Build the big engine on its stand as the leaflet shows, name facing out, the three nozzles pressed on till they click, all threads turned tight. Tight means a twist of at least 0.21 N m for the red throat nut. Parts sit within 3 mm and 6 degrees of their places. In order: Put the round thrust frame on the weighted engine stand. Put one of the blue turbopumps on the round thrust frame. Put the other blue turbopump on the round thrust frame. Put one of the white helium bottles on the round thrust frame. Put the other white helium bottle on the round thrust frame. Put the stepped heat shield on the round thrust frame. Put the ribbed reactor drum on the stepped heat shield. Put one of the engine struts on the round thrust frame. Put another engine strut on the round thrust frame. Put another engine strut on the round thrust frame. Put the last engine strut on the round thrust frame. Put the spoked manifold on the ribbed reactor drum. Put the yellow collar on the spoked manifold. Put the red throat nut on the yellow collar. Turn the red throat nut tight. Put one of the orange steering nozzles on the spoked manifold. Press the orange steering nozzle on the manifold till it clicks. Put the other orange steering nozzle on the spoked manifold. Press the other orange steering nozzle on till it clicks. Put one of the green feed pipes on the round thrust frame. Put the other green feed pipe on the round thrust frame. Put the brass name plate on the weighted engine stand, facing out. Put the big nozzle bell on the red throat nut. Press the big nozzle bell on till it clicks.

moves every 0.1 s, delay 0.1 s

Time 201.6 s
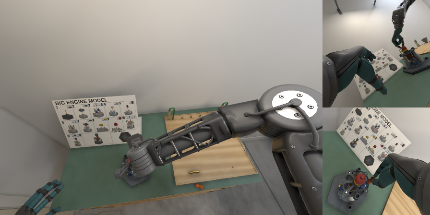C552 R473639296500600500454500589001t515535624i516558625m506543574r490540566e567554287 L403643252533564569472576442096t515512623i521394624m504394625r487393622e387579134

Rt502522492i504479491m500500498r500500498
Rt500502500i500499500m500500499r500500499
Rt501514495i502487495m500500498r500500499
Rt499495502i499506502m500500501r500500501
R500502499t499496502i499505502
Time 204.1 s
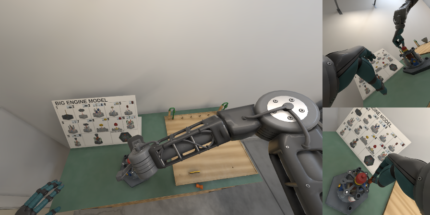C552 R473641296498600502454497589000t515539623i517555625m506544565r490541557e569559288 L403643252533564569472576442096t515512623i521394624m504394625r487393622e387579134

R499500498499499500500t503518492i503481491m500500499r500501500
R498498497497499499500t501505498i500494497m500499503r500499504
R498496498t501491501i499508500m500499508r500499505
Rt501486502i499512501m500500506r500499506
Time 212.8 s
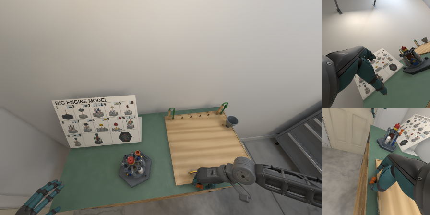C552 R549670267495598480403500523025t515519624i515575626m507544574r490540566e644582233 L403643252533564569472576442096t515512623i521394624m504394625r487393622e387579134

R500502500
R500504499
R500508499500501499500
R500511499
R500512500
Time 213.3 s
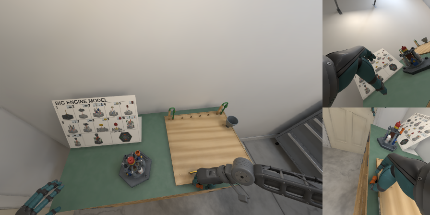C552 R549672266496598480403501523025t515519624i515575626m507544574r490540566e644582234 L403643252533564569472576442096t515512623i521394624m504394625r487393622e387579134

R500511500
R500508500
R500505500
hold
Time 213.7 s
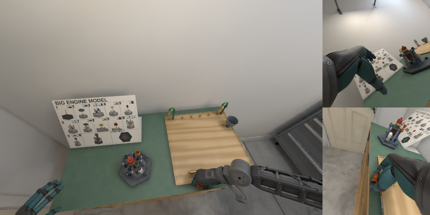C552 R549676266496598480403501523025t515519624i515575626m507544574r490540566e643584235 L403643252533564569472576442096t515512623i521394624m504394625r487393622e387579134

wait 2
Rt500505500i500494500
hold
Rt500505500i500493500
Rt500504500i500493500
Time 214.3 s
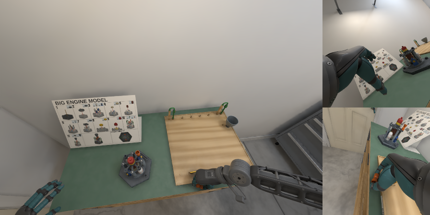C552 R549677266496598481403501523019t515523624i515570626m507544574r490540566e643584235 L403643252533564569472576442096t515512623i521394624m504394625r487393622e387579134

Rt500504500i500493500
Rt500504500i501493500
Rt500503499i501495498
Rt500508498i501491497m500500498r500500498
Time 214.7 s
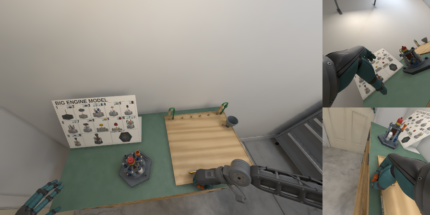C552 R549677266496598481403501523013t515526625i515565626m507544574r490540566e643584235 L403643252533564569472576442096t515512623i521394624m504394625r487393622e387579134

Rt501511497i502490496m500500497r500500497
Ri501491497m500500497r500500497
Rt501511497i501490497m500500497r500500497
Rm500500497r500500497
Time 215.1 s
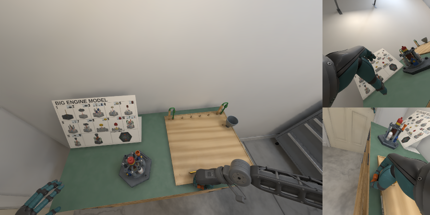C552 R549677266496598481403501523011t515527624i516563625m507544571r490540564e643584235 L403643252533564569472576442096t515512623i521394624m504394625r487393622e387579134

Rt501510498i502489497m500500497r500500497
hold
Rm500500497r500501497
hold
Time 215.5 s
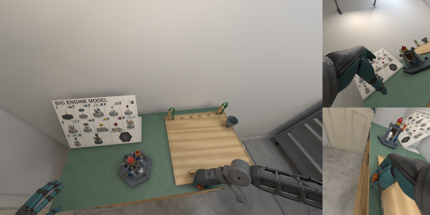C552 R549677266496598481403501523011t515528624i516563625m507544567r490540560e643584235 L403643252533564569472576442096t515512623i521394624m504394625r487393622e387579134

R500498500m500500497r500501498
R500494500
R500486503500498500500m500501498r500501499
R499478507500495500500
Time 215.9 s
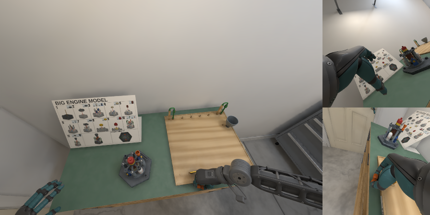C552 R549676266496598481403501523011t515528624i516563625m507544564r490542557e643584235 L403643252533564569472576442096t515512623i521394624m504394625r487393622e387579134

R498476516500490501500
R496478524500486501500e492499520
R495485530500482501500
R495492532500481501500
